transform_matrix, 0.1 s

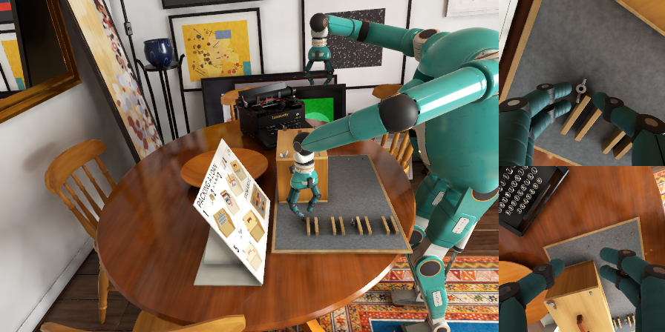R 440 -291 337, 0 -1 -100, -96 27 -1, 40, tips 0 -29 145, 12 28 146, -12 28 147. L 535 244 53, 3 1 -100, -89 -45 -4, 24, tips 0 21 146, 12 -20 147, -12 -20 146. Base. Camera 567 1273 736, 12 -89 -44, -99 -8 -9
right matrix: -0.275 -0.961 0.004 0.440 -0.961 0.275 -0.007 -0.291 0.006 -0.005 -1.000 0.337; gripper: 0.040; thumb: 0.000 -0.029 0.145; index: 0.012 0.028 0.146; middle: -0.012 0.028 0.147
left matrix: 0.445 -0.895 0.035 0.535 -0.895 -0.445 0.012 0.244 0.005 -0.037 -0.999 0.053; gripper: 0.024; thumb: 0.000 0.021 0.146; index: 0.012 -0.020 0.147; middle: -0.012 -0.020 0.146
base: 0.000 0.000 0.000

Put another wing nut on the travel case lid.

right matrix: -0.275 -0.962 0.003 0.440 -0.962 0.275 -0.007 -0.291 0.006 -0.005 -1.000 0.336
left matrix: 0.434 -0.900 0.042 0.536 -0.901 -0.434 0.012 0.244 0.008 -0.043 -0.999 0.033; middle: -0.012 -0.021 0.147
